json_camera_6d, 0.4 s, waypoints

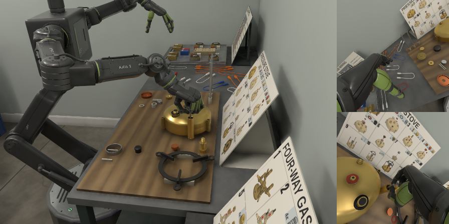R 81 11 1019, 12 89 45, 97 -2 -23, 0, tips 18 35 106, 19 53 108, 7 45 63, -10 43 56, -22 42 51. L -46 -399 1411, 6 89 46, -98 -4 19, 96, tips 15 12 123, 21 -106 124, 4 -106 125, -13 -107 122, -28 -104 102. Base. Camera 601, -5 -88 -46
{"right": {"position": [0.081, 0.011, 1.019], "rotation": [0.195, -0.464, 0.864, 0.974, -0.015, -0.228], "gripper": 0.000, "thumb": [0.018, 0.035, 0.106], "index": [0.019, 0.053, 0.108], "middle": [0.007, 0.045, 0.063], "ring": [-0.010, 0.043, 0.056], "little": [-0.022, 0.042, 0.051]}, "left": {"position": [-0.046, -0.399, 1.411], "rotation": [-0.189, 0.464, -0.866, -0.981, -0.039, 0.192], "gripper": 0.096, "thumb": [0.015, 0.012, 0.123], "index": [0.021, -0.106, 0.124], "middle": [0.004, -0.106, 0.125], "ring": [-0.013, -0.107, 0.122], "little": [-0.028, -0.104, 0.102]}, "base": [0.000, 0.000, 0.000]}

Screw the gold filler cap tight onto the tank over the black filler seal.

{"right": {"position": [0.081, 0.011, 1.019], "rotation": [0.195, -0.464, 0.864, 0.974, -0.015, -0.228], "gripper": 0.013, "thumb": [0.018, 0.027, 0.107], "index": [0.017, 0.067, 0.108], "middle": [0.007, 0.044, 0.069], "ring": [-0.010, 0.041, 0.061], "little": [-0.022, 0.040, 0.055]}, "left": {"position": [-0.046, -0.399, 1.410], "rotation": [-0.189, 0.463, -0.866, -0.981, -0.039, 0.193], "gripper": 0.096, "thumb": [0.015, 0.012, 0.123], "index": [0.021, -0.106, 0.124], "middle": [0.004, -0.106, 0.125], "ring": [-0.013, -0.107, 0.122], "little": [-0.028, -0.104, 0.102]}, "base": [0.000, 0.000, 0.000]}
